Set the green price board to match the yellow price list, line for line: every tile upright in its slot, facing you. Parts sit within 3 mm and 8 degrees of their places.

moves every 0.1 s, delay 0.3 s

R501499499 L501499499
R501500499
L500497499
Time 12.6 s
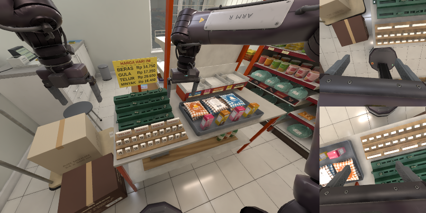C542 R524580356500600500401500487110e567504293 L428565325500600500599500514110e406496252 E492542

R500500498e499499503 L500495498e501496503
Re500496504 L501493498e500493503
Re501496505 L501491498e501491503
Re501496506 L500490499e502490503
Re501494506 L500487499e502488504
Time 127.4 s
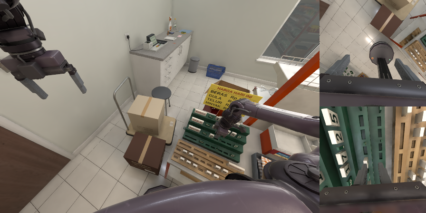C548 R596672330502600500455500411026e622560272 L418563318500600500597500524110e404494243 E486548

R505509448
R505514449
R505521453501500501500
R504531461
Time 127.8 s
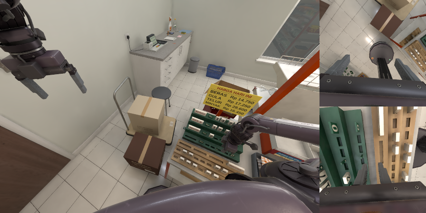C548 R599675307501600500455500411026e625550261 L418563319500600500597500524110e404494244 E486548

R503537474
R501537488
R500529497
R499519499
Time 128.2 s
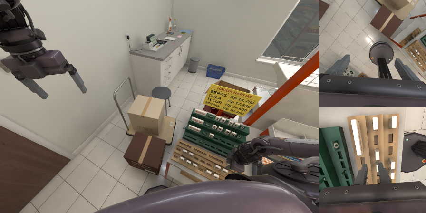C548 R601688288500600500454500411026e625551263 L418563319500600500597500524110e404494244 E486548

R499509498
R499503498
hold
hold
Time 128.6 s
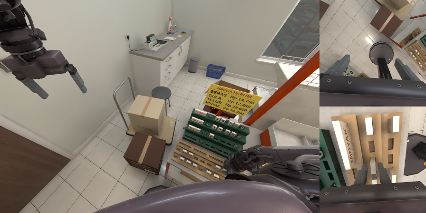C548 R601698287500600500455500411026e624558266 L418563319500600500597500524110e404494243 E486548

hold
hold
hold
R499499500
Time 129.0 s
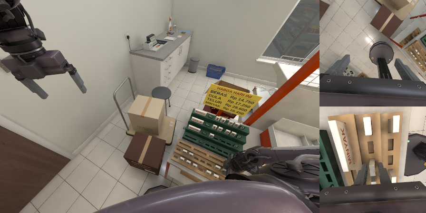C548 R601698287500600500454500411026e624559267 L418563319500600500597500524110e404494244 E486548

R499499500
hold
hold
R499499499500500500474
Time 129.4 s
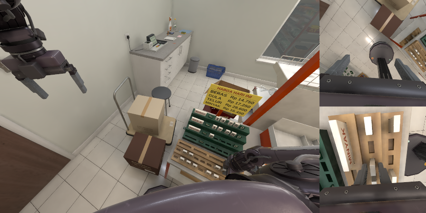C548 R601698287500600500454500411026e624559267 L418563319500600500597500524110e404494244 E486548

hold
hold
hold
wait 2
R500498499
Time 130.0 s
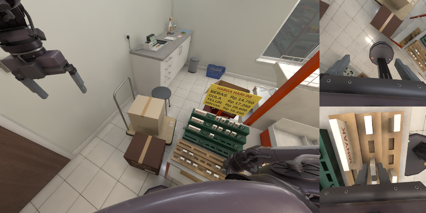C548 R601698287500600500454500411012e624559267 L418563319500600500597500524110e404494244 E486548

R500491499
R500481500
R500467504
R500457510e504475478
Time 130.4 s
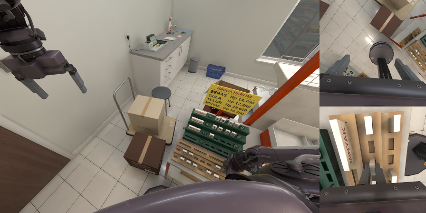C548 R601695287500600500455500411011e624558266 L418563319500600500597500524110e404494243 E486548

R500459524
R500467537
R501474545
R501479549
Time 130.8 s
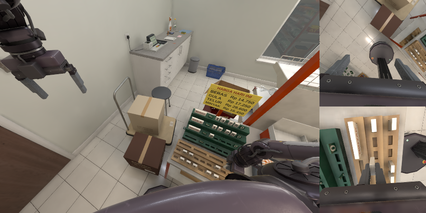C548 R601679296500600501454501411011e625548259 L418563319500600500597500524110e404494244 E486548

R501481549
R501482549
R501483549
R501488547
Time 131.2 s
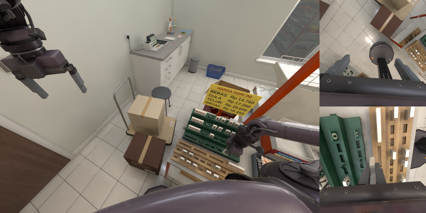C548 R602670317500600500454500411011e625552262 L418563319500600500597500524110e404494243 E486548

R501505540
R500525530
R500534516
R500533504
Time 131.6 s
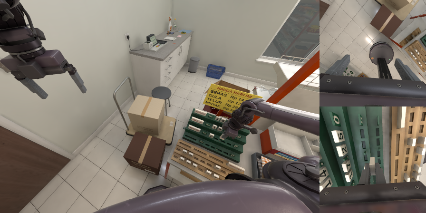C548 R603667335500600500454500411011e622560274 L418563319500600500597500524110e404494243 E486548

R500523498
R500513496e496505506
R499506497e497500505
Re497502505
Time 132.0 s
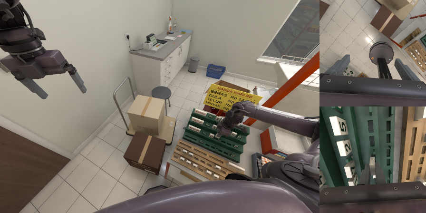C548 R603681339500600500454500411011e617568280 L418563318500600500597500524110e404494242 E486548

hold
hold
hold
hold
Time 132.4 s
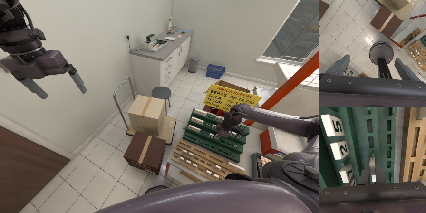C548 R603683339500600500454500411011e617568281 L418563318500600500597500524110e404494243 E486548

R500498497
R500498497
R500498498
hold
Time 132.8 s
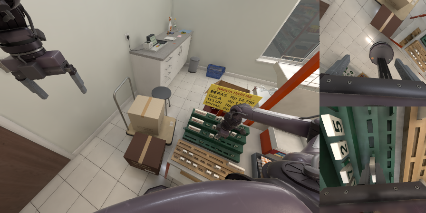C548 R603683339500600500454500411011e617568281 L418563318500600500597500524110e404494243 E486548

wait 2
R499500499
R498501499
R499503498
R500504499
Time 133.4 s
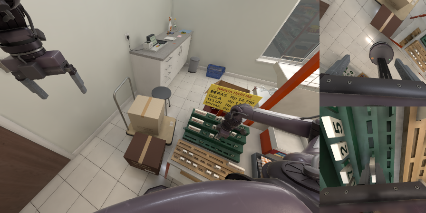C548 R603683339500600500454500411011e617568281 L418563318500600500597500524110e404494243 E486548

R499505499
R499505499
R499505499
R499504499
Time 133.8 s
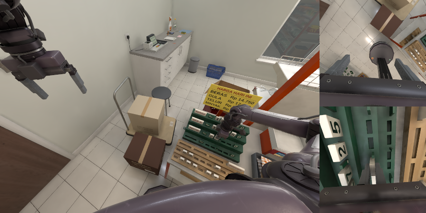C548 R603685339500600500454500411011e617569282 L418563318500600500597500524110e404494243 E486548

R499504498
hold
R499500499
hold
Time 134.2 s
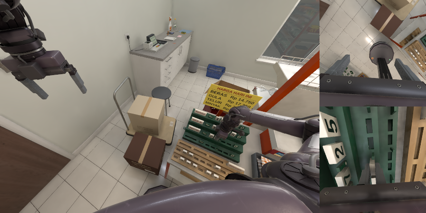C548 R603688339500600500454500411011e616570282 L418563318500600500597500524110e404494243 E486548

hold
R500499499
hold
R499499499500500500515
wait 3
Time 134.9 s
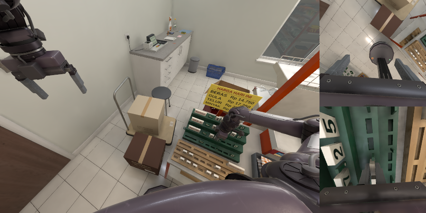C548 R603688339500600500454500411011e616571282 L418563318500600500597500524110e404494243 E486548

R500496498
R500488498
R500478497
R501466491
